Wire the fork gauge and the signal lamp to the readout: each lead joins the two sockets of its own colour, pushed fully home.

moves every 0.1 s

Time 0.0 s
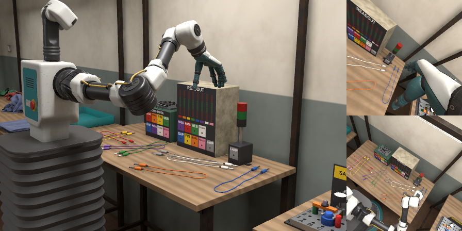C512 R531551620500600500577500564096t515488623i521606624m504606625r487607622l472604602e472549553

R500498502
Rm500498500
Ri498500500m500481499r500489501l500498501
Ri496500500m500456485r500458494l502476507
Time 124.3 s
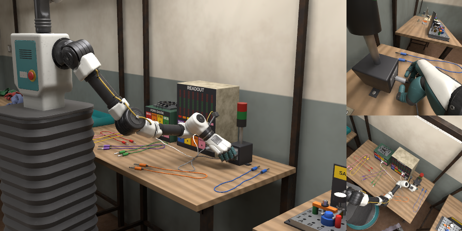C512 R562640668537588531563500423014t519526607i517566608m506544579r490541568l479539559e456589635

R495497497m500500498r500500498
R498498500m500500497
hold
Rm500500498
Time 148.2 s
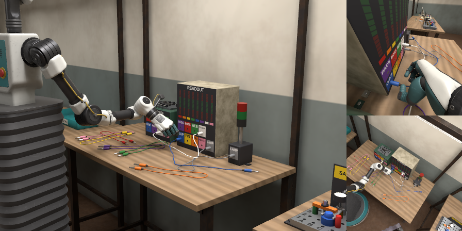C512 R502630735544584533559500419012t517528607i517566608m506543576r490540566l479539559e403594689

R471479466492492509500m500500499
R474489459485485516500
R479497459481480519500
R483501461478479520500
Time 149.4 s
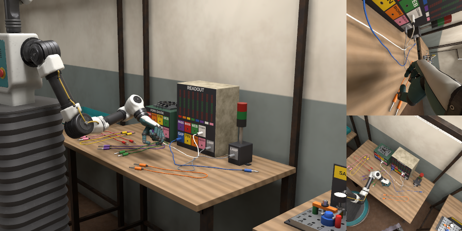C512 R476629684494584447599500488012t517528607i517566608m506543575r490540566l479539559e400598657

R491501481484489501500
R494501487489493501500
R497500494495496501500
hold
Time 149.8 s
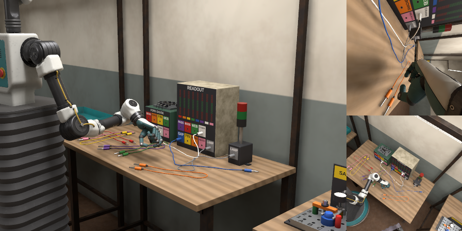C512 R474630678498576436600500498012t517528607i517566608m506543575r490540566l479539559e396599653

hold
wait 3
R499499502
hold
hold
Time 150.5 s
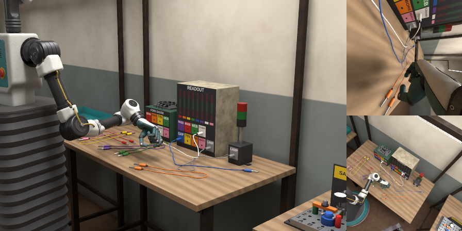C512 R474630679498577436600500497012t517528607i517566608m506543575r490540566l479539559e396599653

hold
B500501503
B501505514
B502510529
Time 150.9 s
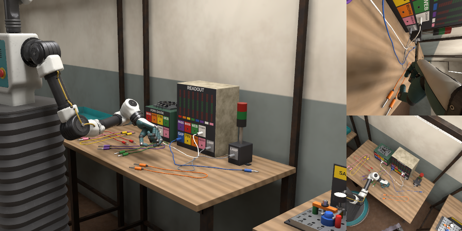C512 R474630683500577436600500500012t517528607i517566608m506543575r490540566l479539559e396599655

B503515544
R499498503499500499500 B504520556
B504523565
B504525570
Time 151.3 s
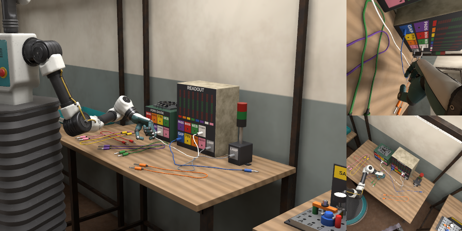C512 R466630715511576436599500517012t517528607i517566608m506543575r490540566l479539559e394600672

B504526573
B504525571
B504522566
B503520558
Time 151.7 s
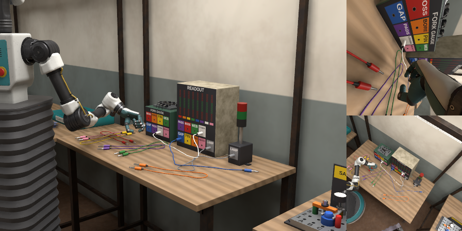C512 R450630750524576440593500537012t517528607i517566608m506543575r490540566l479539559e389600693

B503516545
B502511532
B501505517
hold
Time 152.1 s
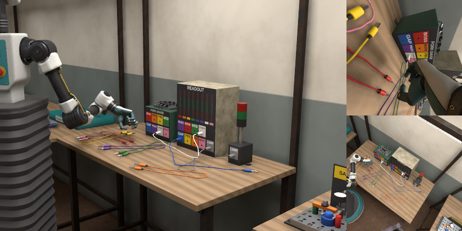C512 R442630763529576442590500545012t517528607i517566608m506543575r490540566l479539559e385599703

hold
hold
hold
hold
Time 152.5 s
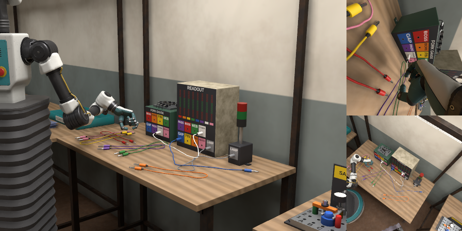C512 R443630762529576442590500544012t517528607i517566608m506543575r490540566l479539559e385600703

hold
hold
hold
R500501500500501500500
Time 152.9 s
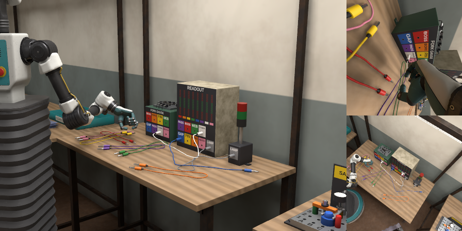C512 R443630762529576442590500544012t517528607i517566608m506543575r490540566l479539559e385600703

R501511499500507500500
R502522497500512500500
R502530497500512500500
R501532498500509500500
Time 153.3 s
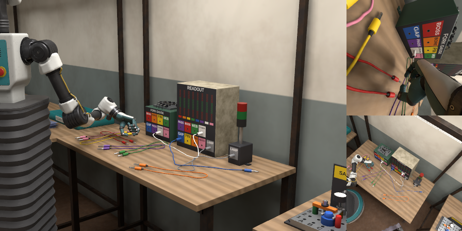C512 R444640761520576438595500531012t517528607i517566608m506543575r490540566l479539559e383600707

R500526500501505500500
R499518500
R499508500
R499502499
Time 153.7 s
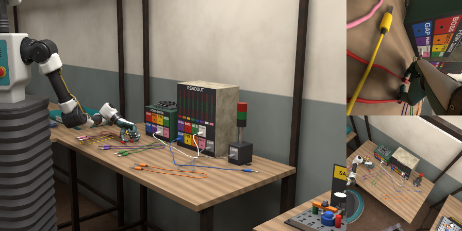C512 R444647761518577438596500528012t517528607i517566608m506543575r490540566l479539559e382600710

hold
hold
Rt501501500i500499500
R499499500t501505500i501495500
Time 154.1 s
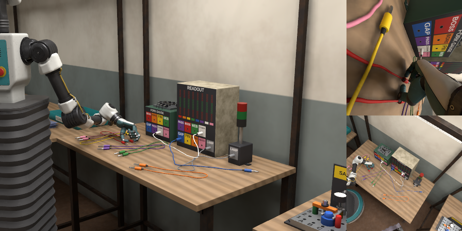C512 R444647761518577439596500528011t517528606i517566608m506543575r490540566l479539559e382600710

R499499501
Ri500495500
Ri500495500
Rt500501500i500495500
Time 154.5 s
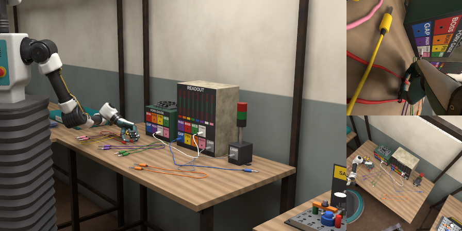C512 R444647761518577439596500528005t518532607i518561608m506543574r490540566l479539559e382600710

Rt500499500i500499500
Rt500502498i501496497m500500499r500500499l500500499
Rt501507496i502492495m500500497r500500497l500500497
Rt501511494i502489494l501500497
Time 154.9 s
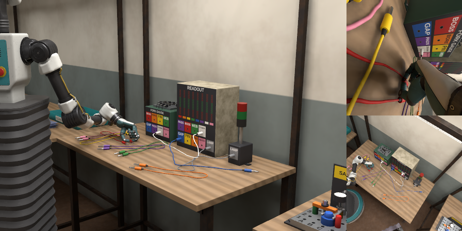C512 R444647761518577439596500528002t518534605i519559607m506543572r490540564l479539557e381600710

Rt501506497i501494497m500500497r500500497
Rt501504499i501495498m500500497r500500497l501501498
Rt500502499i500497498m500500497r500500497l500500498
Ri501496498m500500497r500500497l500500498
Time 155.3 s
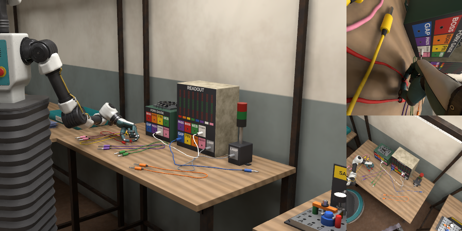C512 R444647761518577439596500528002t518534605i518559607m506543569r491540561l479540555e381600710

R499495500500499500500t500504498i501494497m500500497r500500497l500500498
R500483501500496500500m500500497l500501498
R502471502500490500500t500506498i501492497m500500497r500501498l500501498
R505466504501478500500
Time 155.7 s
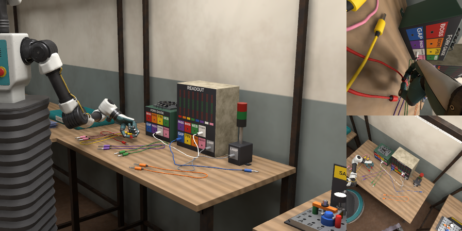C512 R445640762524577441592500538002t518534606i518559608m506543565r491540558l479541552e383600707

R507469505501470500500m500501498r499501498l500501499
R507475505501469501500t501508496i502491495r499501499l500501499
R506482505501473501500t501510495i502490494m500501499
R503488504501480500500t501512494i502488493r500502499
